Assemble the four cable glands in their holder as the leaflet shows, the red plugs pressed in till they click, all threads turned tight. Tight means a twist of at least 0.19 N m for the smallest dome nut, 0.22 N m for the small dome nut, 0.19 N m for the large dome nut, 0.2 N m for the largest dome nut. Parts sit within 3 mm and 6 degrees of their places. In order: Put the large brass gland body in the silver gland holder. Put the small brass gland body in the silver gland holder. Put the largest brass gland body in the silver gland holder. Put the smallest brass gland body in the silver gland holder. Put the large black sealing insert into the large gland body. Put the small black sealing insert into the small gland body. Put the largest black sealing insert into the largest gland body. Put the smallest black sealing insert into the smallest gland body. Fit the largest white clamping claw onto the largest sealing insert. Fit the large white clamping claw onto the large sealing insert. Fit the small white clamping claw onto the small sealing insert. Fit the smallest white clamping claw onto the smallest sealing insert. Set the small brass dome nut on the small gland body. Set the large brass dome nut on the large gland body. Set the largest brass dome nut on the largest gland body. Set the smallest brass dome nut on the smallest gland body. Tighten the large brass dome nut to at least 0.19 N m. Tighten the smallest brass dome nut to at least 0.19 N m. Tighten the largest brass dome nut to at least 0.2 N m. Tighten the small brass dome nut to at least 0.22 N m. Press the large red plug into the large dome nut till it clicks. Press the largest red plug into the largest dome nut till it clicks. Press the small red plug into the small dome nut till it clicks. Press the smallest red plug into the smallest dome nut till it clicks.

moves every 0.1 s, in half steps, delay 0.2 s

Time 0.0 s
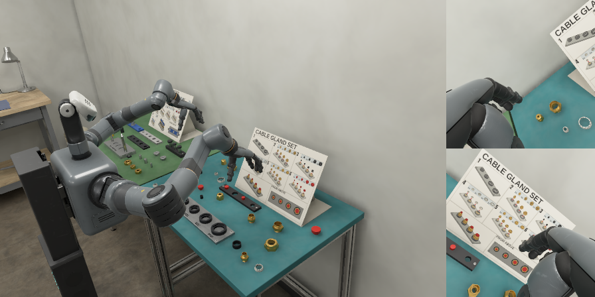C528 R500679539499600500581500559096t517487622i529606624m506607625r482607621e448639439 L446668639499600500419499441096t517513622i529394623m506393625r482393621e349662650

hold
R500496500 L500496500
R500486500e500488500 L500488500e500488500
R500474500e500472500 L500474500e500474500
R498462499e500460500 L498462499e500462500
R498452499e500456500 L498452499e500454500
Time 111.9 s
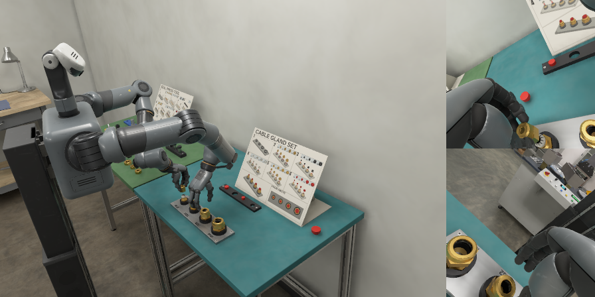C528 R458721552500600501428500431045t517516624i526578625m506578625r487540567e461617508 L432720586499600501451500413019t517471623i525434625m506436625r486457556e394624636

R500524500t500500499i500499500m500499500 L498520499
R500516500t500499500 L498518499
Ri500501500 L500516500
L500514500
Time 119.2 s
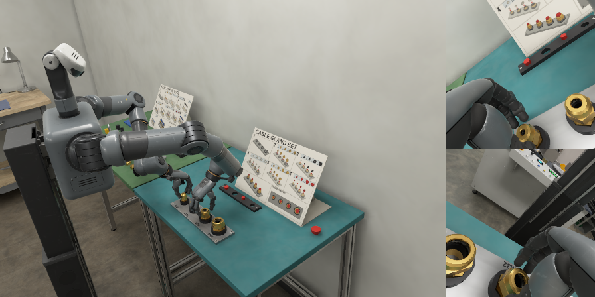C528 R458728552499600501416500446041t517518624i526575625m506575625r487540566e462623506 L433728587499600499435499424028t517476623i526431625m506430625r487460566e383639641

R498500499501496498500
hold
R500500500 L501500498
Rt500503500i500496500m500497500 Lt500497500i500503500m500503500
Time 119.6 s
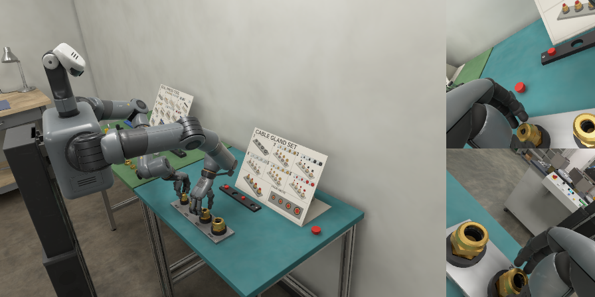C528 R458727552499600501433500426041t517518624i526575625m506575625r487540566e460621511 L433728586499600500458500409028t517476623i526431625m506430625r487460566e385644637

R498500499t500506500i499494500m500495500 L500502500t500495500i499506500m500505500
R499502498500502500500i499494500m500495500 Lm500505500
Rt499500500i499494500m500494500 L501502498500502500500t500499500i499506500m500505500
R499500498500506500500t500502499i500498499m500499499 L501502498500506500500t500501500i500501500m500505500
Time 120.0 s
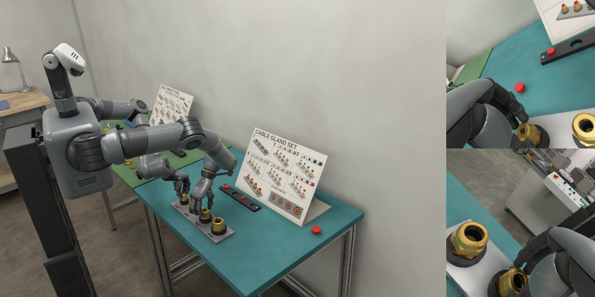C528 R458727552499600501433500426035t517521624i526572625m506572625r487540566e460621511 L433728586499600501457500410023t517473623i525434625m506433625r487460566e386644637

R500500500500518500500t501509499i500496499m500497499r500500499 L500502500500518500500t500499500i500503499m500501500
R499502502499536502500t502516497i500495498m500496498r500500497 L500502500500536500500t501492498i500505498m500501499r500500499
R499502502500564500500t502519496i499493498m500493498 L500502500500564500500t501485497i499508498m500503498r500500497e484454527
R498504499500588500500t502517496r500500497 L501502498500588500500t501487497i499507498
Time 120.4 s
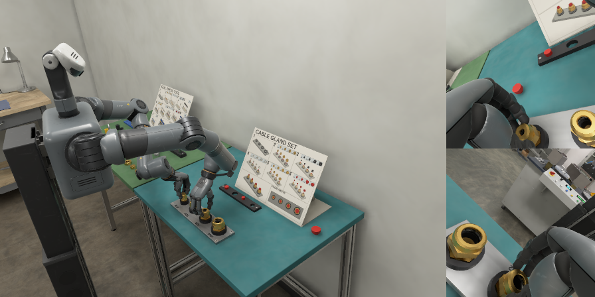C528 R458727552499600501428500430032t516520624i525569625m506570624r487540566e461622509 L433728586499600501451500413021t517474624i525436625m506438625r487460566e385643638

R498506499500598500500i499492498m500492498r500500497 L500502500498600499500m500504498r500500497e466434534
R498506499500602500500r500500497 L500504500498602499500t502487497i499508498m500505498r500500497
R500506500500602500500r500500497 L500504500498602499500t502485496m500506498r500500497
R500506500500602500500 L499504502498602499500t503484496i499509498r500500497
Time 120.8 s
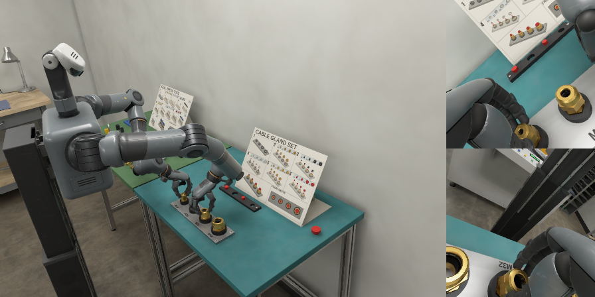C528 R458727552500600500402500482030t517522624i525569624m506570624r487540562e464623498 L433729586499600501411500455019t516472623i525437625m506437624r487460563e380632644

R502506501500602500500r500501497 L499504502500602500500r500500497
R502506501502604501500e497486420 L500504500499602502500i499509497
R502506501502602501500 L502504501498602501500
R502506499500602500500r500501499 L502504501498602501500r500499499
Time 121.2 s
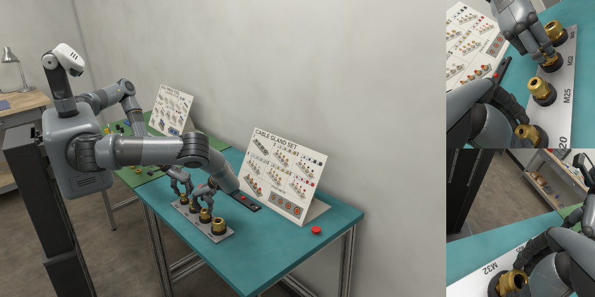C528 R457727552499600500422500563030t517522624i525569624m506570624r487541558e466621475 L432729586500600502408500538018t516472624i525437625m506437624r487460559e372620649

R502506499500602500500 L501504502499602502500
R502506499500602500500 L502504501499602502500
R502506499500604500500 L502504501499602502500r500499499
R502506499498602499500e499520498 L502504501499600502500
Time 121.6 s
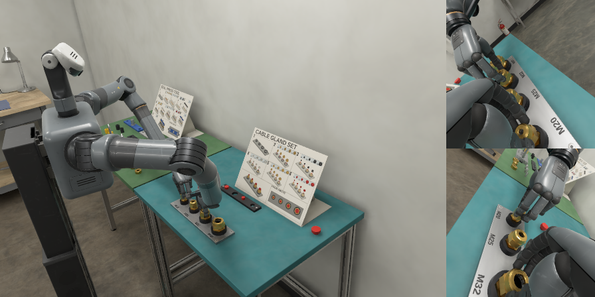C528 R458727553499600500478500597030t517522623i525569624m506570624r487542557e464619465 L432729586500600501451499587018t517472624i525437625m506438624r487459558e374620648

R502506499498602499500 L502504499499600502500
R502506499498600499500e502542521 L502504499499600502500
R501506496498602499500e504548538 L502504499499602502500
R501506496498602499500 L501504498499602502500
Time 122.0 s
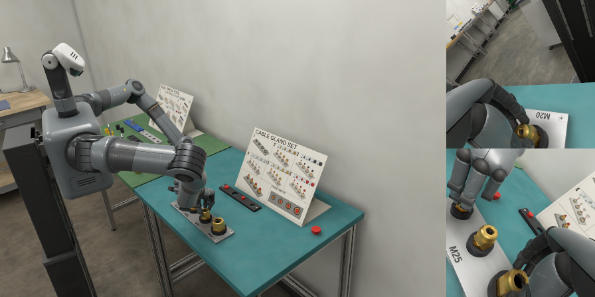C528 R458728553499600500552500585030t517522623i525569624m506570624r487542557e464623463 L432729587501600501526499597018t517472624i525437625m506438624r487458557e387622641

R501506498498602499500e497564555 L501504498501602502500
R499506498498596499500 L501504498501594502500
R499506498498560499500e494538538 L501504498501560502500
R499506498498522499500
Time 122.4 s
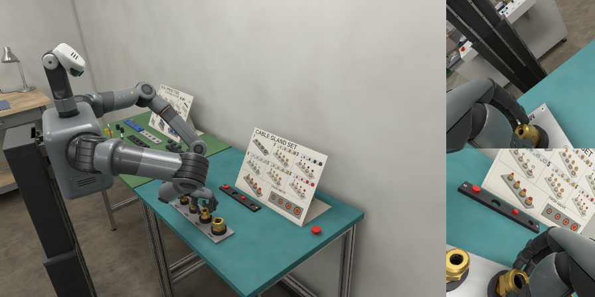C528 R458728553499600501597501526030t517522623i525569624m506570624r487542557e464635472 L432729587500600500585500552018t517472624i525437625m506438624r487458557e401623629

hold
L501504498500500500500
hold
Rt501513498i500494499m500494499 L501502498t501488496i500506498m500504498r500499500
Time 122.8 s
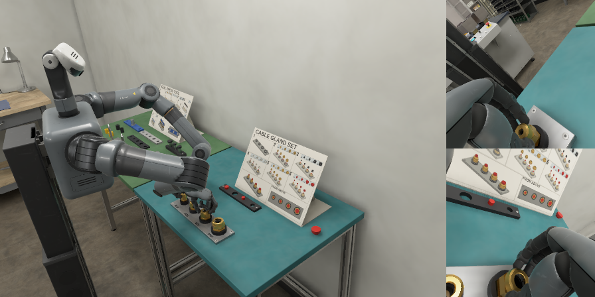C528 R458728553499600500600501500030t517523623i526569624m506570624r487542557e463639476 L433729587499600500596501528018t517472624i525437625m506438624r487458557e405623624

R499502498t500504500i500498500m500498500 L501500498t500496499i500502499m500501499r500499500
R497500497t500499500i500501500m500501500 L502496499500498500500t500501500i500499500m500499500r500501500
R499500498500486500500t500499500i500501500m500501500 L502496499500484500500t500501500i500499500m500499500r500501500
R498500499500466500500t500498500i500502500m500502500 L502498499500466500500t500502500i500499500m500498500
R498500499500436500500t500498500i500502500m500502500e507458467 L501498498500436500500t500502500i500498500m500498500
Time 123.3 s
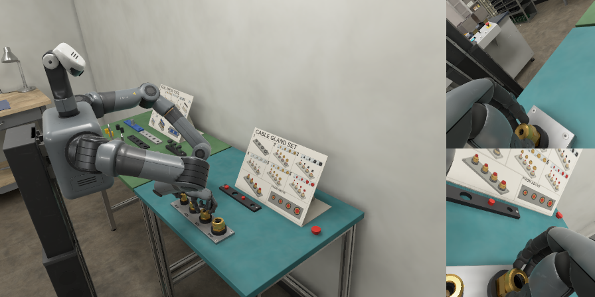C528 R458727552499600500600501501033t517521624i526570625m506571625r487542557e463639476 L433729587499600501596501530021t517473624i525436625m506436624r487458557e405623625

R500500500500410500500t500497500i500503500m500503500 L498500499500410500500t500504500i500496500m500496500
R498498499500398500500t500498500e501442446 L498500501501400498500t500502500i500496500
R498498499501396502500i500502500r500499502 L498500501499398498500i500498500
R498498499501396502500m500501500r500499505e496452463 L500498500499396498500i500498500m500499500r500501504
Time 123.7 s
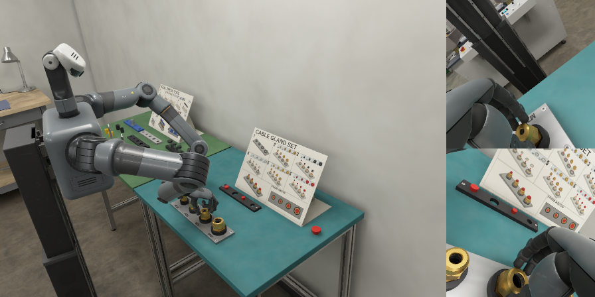C528 R458728552500600499586501551039t517518624i526573625m506574625r487542557e464629467 L433729587499600501568500574027t516476624i525432625m506433624r487458557e395624635

R498498499502398501500r500499505 L498500499498398499500t500499500i500499500m500499500r500502506
R501498498502398501500r500499506 L498500499498398499500r500502506
R502500499499398502500r500499505 L498500499501398498500r500500505
R502500499499396502500 L500500500501398498500r500500504
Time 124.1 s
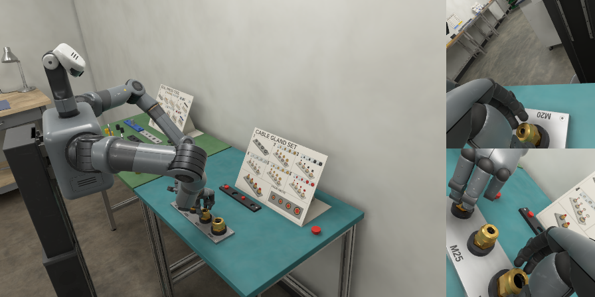C528 R458727552500600500535500594041t517518624i526575625m506575625r487541561e463622462 L432729587499600501506499600029t516477624i526430625m506431624r487459560e383622644

R502498501501396502500r500500502e509500542 L501498498499398498500
R502498499499396502500 L501498498499396498500
R502500501499396502500 L501500498501396498500e498502501
R502500501500396500500 L500500500501398498500
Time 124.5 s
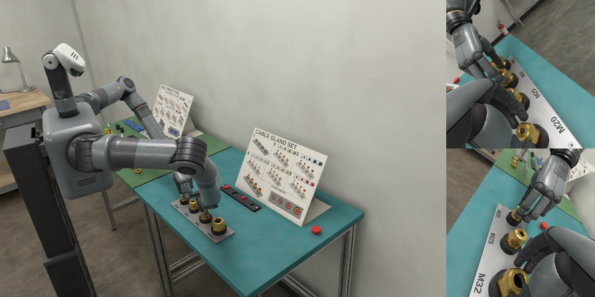C528 R458728552500600500460500592041t517518624i526575625m506575625r487540566e465619468 L432729587499600501436499577029t516476624i526430625m506431624r487460566e373619649

R501498502500396500500 L496500501500398500500e499550498
R499498504498398499500 L498500499500396500500
R499500504498398499500 L498502499502398501500
R501500502500396500500 L499500498502398501500e542568470
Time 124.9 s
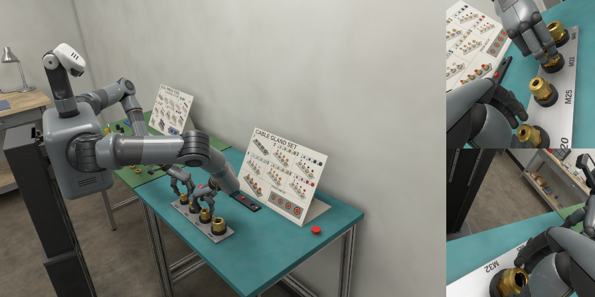C528 R458728552500600501407499538041t517518624i526575625m506575625r487540567e466621483 L433728586499600500400499510029t516476624i526430625m506431624r487460566e372623649

R502498501500396500500 L501500498504398499500
R499498502498396499500 L501500496504398499500e543574456
R499498504498404499500 L499500496502404501500
R499498504498442499500 L499498498502442501500
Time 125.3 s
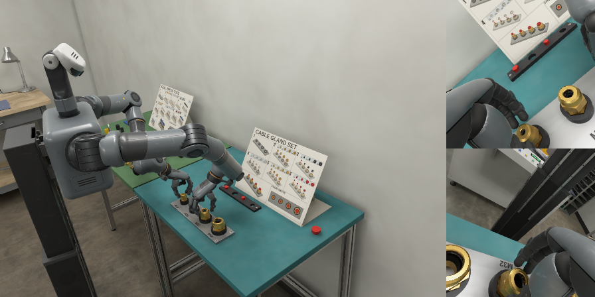C528 R458728552499600502407500463041t517518624i526575625m506575625r487540567e463623501 L433729587499600500422499438029t516476624i526430625m506431624r487460566e379638643

R499498502498478499500 L499500498502480501500
hold
hold
hold
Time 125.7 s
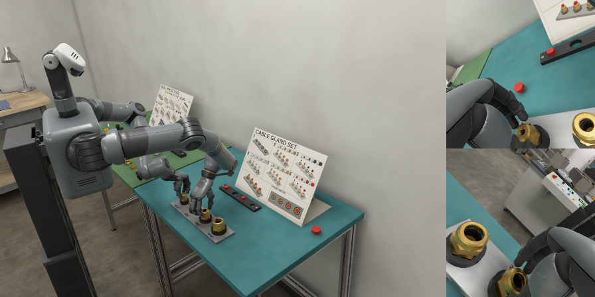C528 R458727552499600500433499425041t517518624i526575625m506575625r487540567e460622511 L432729586499600500457500410029t516476624i526430625m506431624r487460566e383647637

hold
R498502499500502500500t500506500i500495500m500495500 Lt500495500i499506500m500505500
L499500502
R499502498500502500500t500506500i500495500m500495500 L500502500500502500500t500495500i499507500m500505500
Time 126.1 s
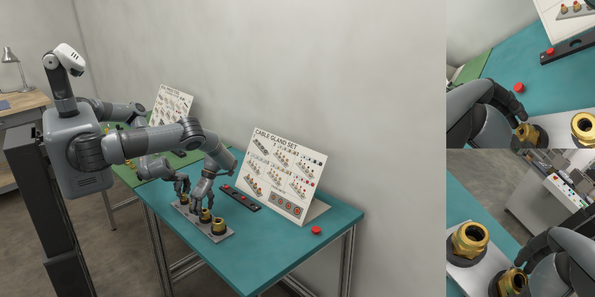C528 R458728552499600500433499425041t517518624i526575625m506575625r487540567e460622511 L433729586499600501457500410029t516476624i526430625m506431624r487460566e383647637

R498500499500506500500t500500499i500499500m500495500 L500502500500506500500t500501500m500505500
R498500499500518500500t500504499i500498499m500498499 L500500500500518500500i500501499m500502500e500484506
R500500500500536500500t501511498i500496499m500497499r500500498 L500500500500536500500t501493498i500504498m500501499
R500502500500564500500t501516497i499493499m500495498r500500497 L501502498500564500500t501485496i499507498m500503498r500500498e484456527
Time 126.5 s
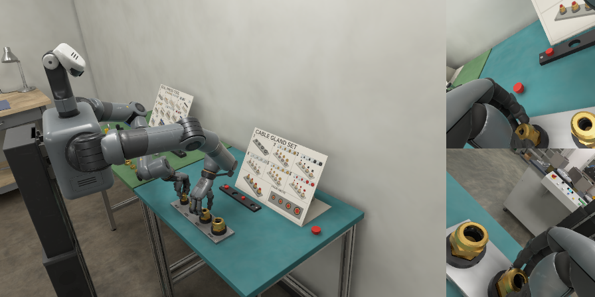C528 R458728552499600500430499428033t517520624i526570625m506569625r487540567e460623510 L433729586499600501454500411021t516474624i525436625m506437625r487460566e383646638

R498504499500588500500t502512498i500495499m500496498r500500497 L501502498500588500500t502482495i499509498m500505498r500500497
R498504499500598500500t502512498i500494499m500495498r500500497 L500502500500598500500m500506498r500500497e464432538
R498504499500600500500t502514497i499493498m500494498r500500497 L498504499498602499500r500500497
R498504499500602500500t502516496m500493498r500500497e514490413 L500504500498602501500r500500497e464436525
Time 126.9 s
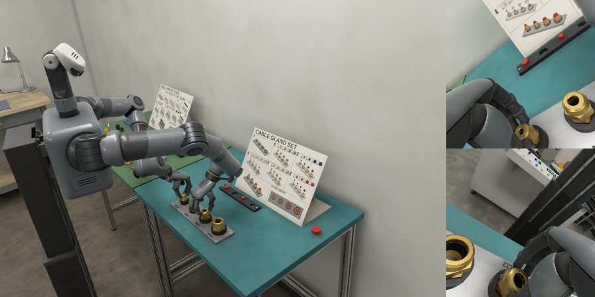C528 R458728552499600500407499464031t516522623i526570625m506570624r487540564e463624502 L433729586499600501421500439018t516472623i525437625m506437624r487460565e380638643

R500504500502602501500t503517496i499493498r500500497 L500504500499600502500t502485496r500500497
R500504500502602501500 L498504499500602500500e480456511
R500504500500602500500r500501498 L498504499498602501500m500506497r500499497
R500504500500602500500 L499504502498602501500
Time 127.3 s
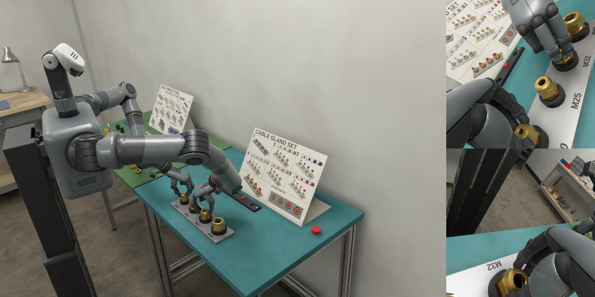C528 R458728552500600500408500539031t516522623i526570624m506569624r487540560e466622484 L433729586500600502401499510018t516471623i525437625m506437624r487460561e373624648

R500504500502602501500 L499504502498602501500
R500504500502602501500r500501498 L499504502499602502500r500499499
R500504500500600500500 L502504501499602502500
R499504502500602500500 L501504502499602502500
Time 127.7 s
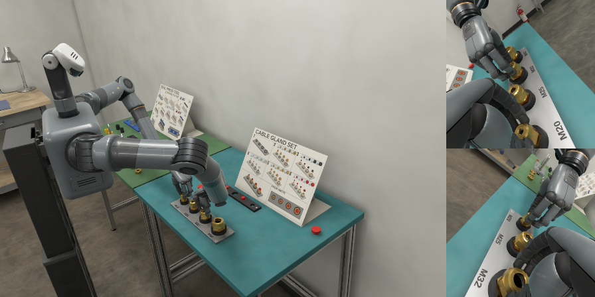C528 R458728552499600500461500592031t517522623i526570624m506569624r487541558e465620468 L432729586500600501436499577018t516471623i525437625m506437624r487459558e372620649

R499504502500602500500 L499504502499600502500r500499499
R500502500498600499500 L500504500499600502500
R500504500498600499500e502542521 L502504501499602502500
R500504500499602498500e503550540 L502504501499602502500
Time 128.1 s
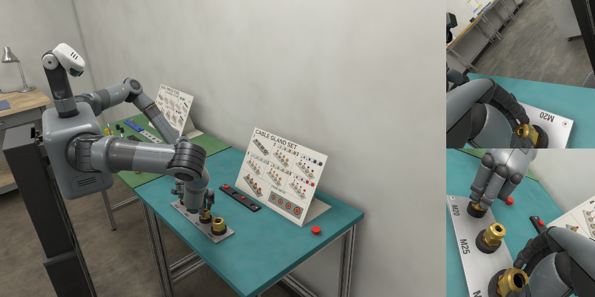C528 R458728552499600500544500590031t517523623i526570624m506569624r487542556e464624463 L432729587500600500516500599018t516471623i525437625m506437624r487458557e387622641

R500504500499602498500 L502504501502602501500
R502504501498602499500e497562555 L502504499502602501500
R500504500498594499500 L502504499502594501500
R500504500499560498500e495536540 L502504499500560500500
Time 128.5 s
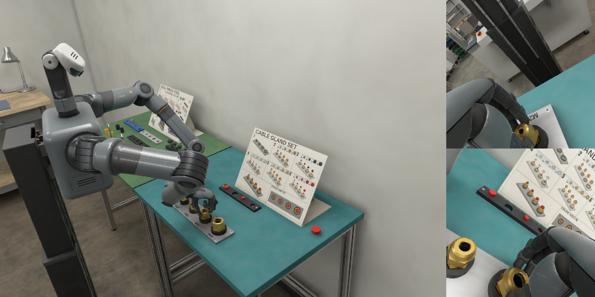C528 R458728552499600500590501543031t517522623i526570624m506569624r487542556e464632469 L432729587500600500574500567018t516471623i525437625m506437624r486457556e398623632

hold
hold
L501502498502500501500
hold
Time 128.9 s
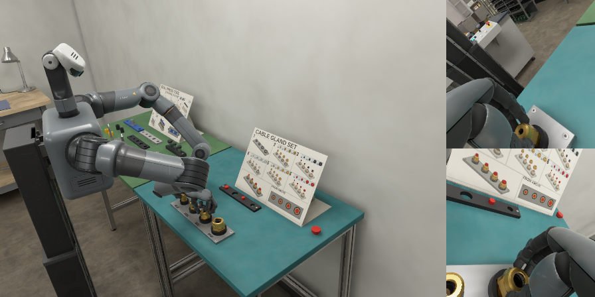C528 R458728552499600500600501500031t517523623i526570624m506569624r487542556e463639477 L433729587500600500596500528018t516471623i525437625m506437624r486457556e405623624

R501502498t501512497i499494499m500495498r500501500 L502502499500500500500t501488497i499507498m500505498
R500500500t500504500i500498500m500498500r500501500 L502500499t500496499i500502499m500502499
R500496500t500499500i500501500m500501500r500499500 L502496499t500501500i500499500m500499500
R500496500500486500500t500499500i500501500m500502500r500499500 L502496499500486500500t500501500i500499500m500499500
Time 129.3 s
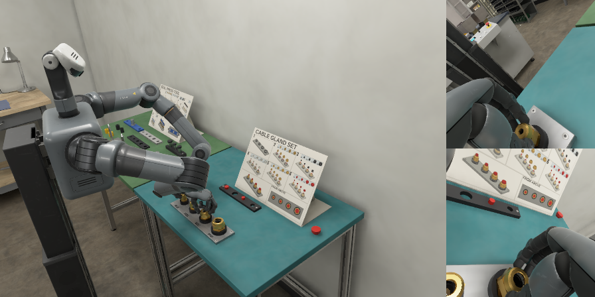C528 R458728552500600500600500500031t517522623i526570624m506569624r486543556e463639477 L433729587499600501596501528019t516472623i525436625m506436624r486457556e406623624

R500498500500466500500t500498500i500502500m500502500 L502498499500464500500t500502500i500499500m500498500
R498500499500436500500t500498500i500502500m500503500 L499500498500436500500t500502500i500498500m500497500
R498500499500410500500t500498500i500502500e506442450 L498500499500412500500t500503500i500497500m500497500
R498498499499400502500m500503500r500500502 L498500501501400498500
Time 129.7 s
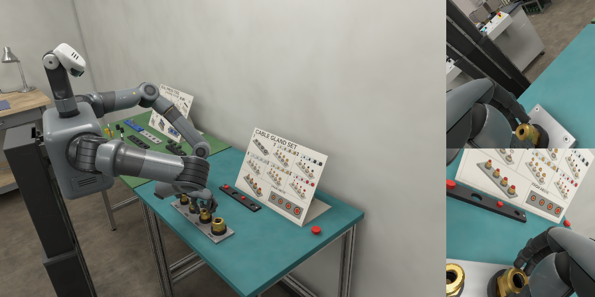C528 R458728552500600500597500526036t517520624i526573624m506572625r487542556e464635472 L433729587499600501585500553023t516474623i525434625m506434624r486457556e402623628

R498498499501398502500i500501500r500499504e498444456 L499500502499398498500t500501500i500496500r500501503
R500500500501398502500i500501500r500498506 L498500499498398499500t501500500i500498499m500499500r500502506
R500500500502396501500r500499506 L496500501498396499500r500502506
R501498498502396501500i500501500r500500505 L498498499501396498500r500501506
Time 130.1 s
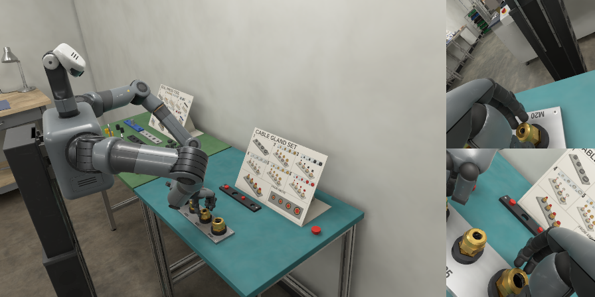C528 R458728552500600499561501579039t517519624i526574624m506575625r487541559e464626465 L433729587499600501535499594028t516476623i526431625m506432624r487458558e391623638

R501498496499396502500r500500504 L498500499501398498500r500500504
R501500498499396502500 L499500498499398498500r500500503
R502500501501396502500e508504540 L501500498499396498500
R502500501499398502500 L500500500498398499500
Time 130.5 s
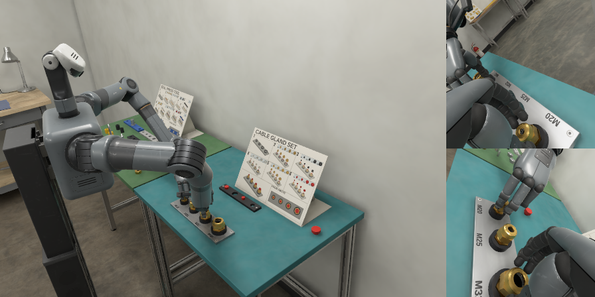C528 R458728552500600500478500598040t517518623i526575624m506575625r487540566e464619465 L432729587499600501451499587028t517476623i526430624m506431624r487460566e374620648

R502500499499398502500 L499500498500398500500e491508504
R502500501499398502500 L499500498501398498500
R499498502500396500500 L496502499502396499500m500499500e512538495
R499498504498396499500 L498500499502398499500
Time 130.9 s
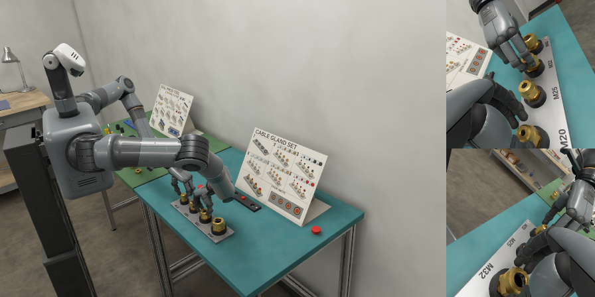C528 R458728551499600501417499555040t517518624i526575625m506575625r487540566e466621478 L433729586499600500404499529028t517476623i526430624m506431624r487460566e371621649

R501500504498396499500 L498500499502398501500e538558477
R501500502498398499500 L499500498502398501500e544564471
R501498502498400499500 L501500498502398499500
R499500502498398499500 L499500496502398501500e541570457
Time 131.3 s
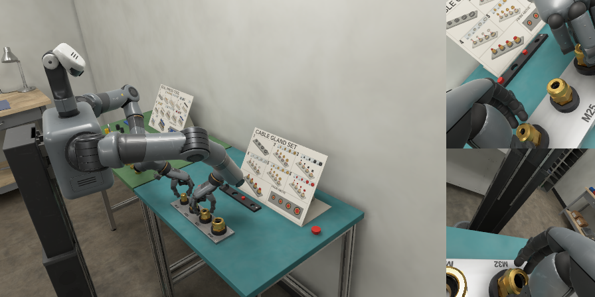C528 R458728552500600501400500490040t517518624i526575625m506575625r487540566e465623493 L432729587499600500407499462029t517476623i526430624m506430624r487460566e376629647

R497498503498404499500 L499500496502404501500
R497498503498440499500 L499500496502440501500
R499500502498478499500 L499500498
hold
